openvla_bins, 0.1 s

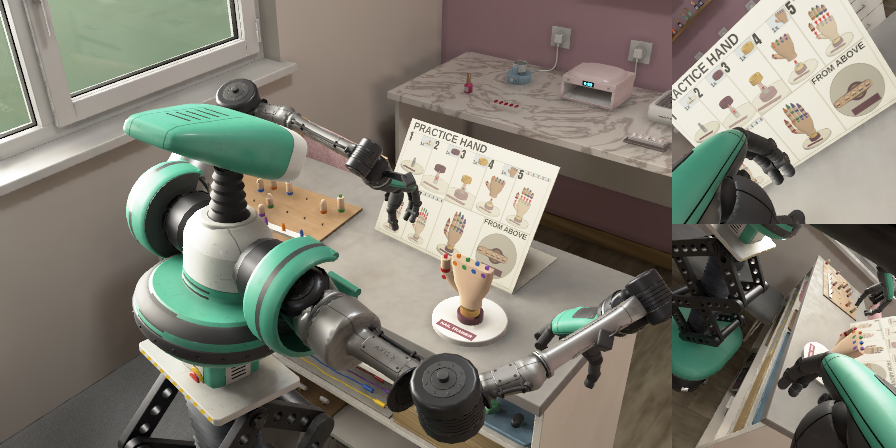R 378 238 1221, 5 84 53, -70 -35 62, 65, tips 15 7 124, 24 87 126, 7 87 125, -10 41 66, -21 39 60. L 148 -8 1658, 5 84 54, -68 42 -60, 33, tips 15 -23 124, 24 -71 125, 7 -71 125, -10 -40 66, -22 -39 60. Base. Camera 1037, -5 -85 -52

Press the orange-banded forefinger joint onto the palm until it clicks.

128 128 128 128 128 128 175 128 128 128 128 128 128 128 128 128 128 128 128 128 128 128 117 121 142 128 126 127 87 128 128 128 128 128 128 128 128 128 128 128 128 128 128 128 128 128 128
